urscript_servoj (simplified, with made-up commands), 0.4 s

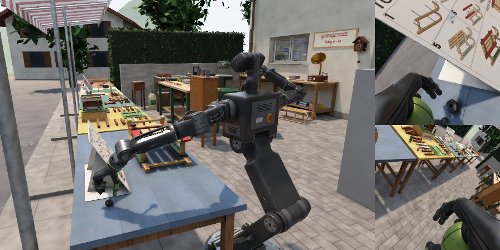R joints 140 88 -104 118 93 -87 25, 381 -380 312, 1 0 -100, 99 10 1, 42, tips 15 18 124, 24 75 125, 6 75 125, -10 40 66, -22 39 60. L joints 84 124 -106 57 134 -47 -52, 51 811 71, 0 0 -100, -84 -55 0, 45, tips 15 -17 124, 23 -76 125, 6 -77 125, -10 -40 66, -22 -39 59. Torso joints 411. Base. Camera -894 1112 592, 78 -58 -25, -60 -80 0
right: servoj([2.4405, 1.5326, -1.8102, 2.0535, 1.6201, -1.5147, 0.4395])
right: rq_move(144)
right: set_thumb([0.015, 0.018, 0.124])
right: set_index([0.024, 0.075, 0.125])
right: set_middle([0.006, 0.075, 0.125])
right: set_ring([-0.010, 0.040, 0.066])
right: set_little([-0.022, 0.039, 0.060])
left: servoj([1.4706, 2.1697, -1.8520, 0.9924, 2.3372, -0.8257, -0.9020])
left: rq_move(137)
left: set_thumb([0.015, -0.017, 0.124])
left: set_index([0.023, -0.076, 0.125])
left: set_middle([0.006, -0.077, 0.125])
left: set_ring([-0.010, -0.040, 0.066])
left: set_little([-0.022, -0.039, 0.059])
set_torso([0.411])
set_base([0.000, 0.000, 0.0000])

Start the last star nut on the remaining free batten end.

right: set_middle([0.006, 0.076, 0.125])
right: set_ring([-0.010, 0.040, 0.065])
left: servoj([1.4869, 2.1657, -1.8703, 0.9902, 2.3346, -0.8164, -0.9056])
left: set_thumb([0.015, -0.016, 0.124])
left: set_index([0.023, -0.077, 0.125])
left: set_ring([-0.010, -0.041, 0.065])
left: set_little([-0.021, -0.039, 0.059])
